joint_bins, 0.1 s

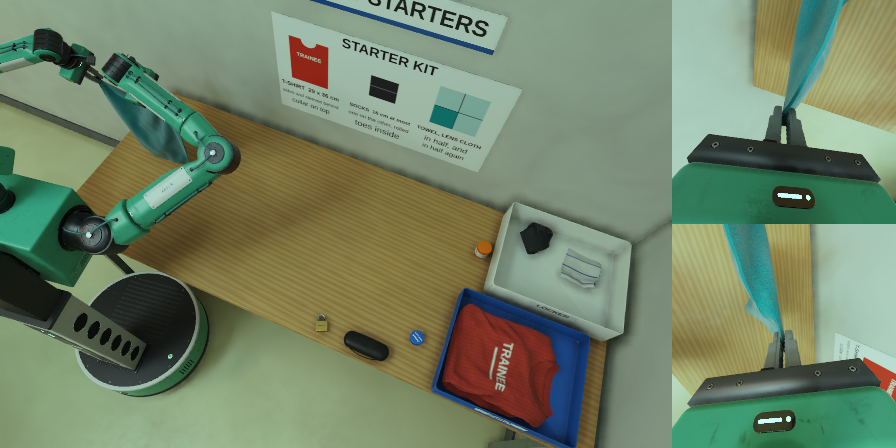R joints 117 45 -84 111 94 -98 -16, 557 -198 1257, 40 -4 -91, 91 -12 41, 4. L joints 105 24 -73 99 86 -101 -24, 591 45 1253, 39 -7 -92, -91 13 -40, 8. Torso joints 649. Base. Camera -298 -999 2303, 47 10 -88, 26 -97 3

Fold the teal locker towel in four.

130 129 129 135 129 127 134 0 129 130 128 136 129 128 134 14 128 128 128 128
